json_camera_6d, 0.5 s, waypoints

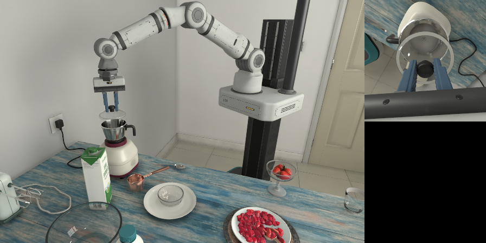R -275 -52 931, -2 92 39, -95 11 -29, 25. Camera 586, 1 -92 -39
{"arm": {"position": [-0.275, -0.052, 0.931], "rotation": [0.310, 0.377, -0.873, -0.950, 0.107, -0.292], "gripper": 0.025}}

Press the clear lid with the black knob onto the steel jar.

{"arm": {"position": [-0.270, -0.030, 0.921], "rotation": [0.310, 0.377, -0.873, -0.950, 0.107, -0.292], "gripper": 0.000}}
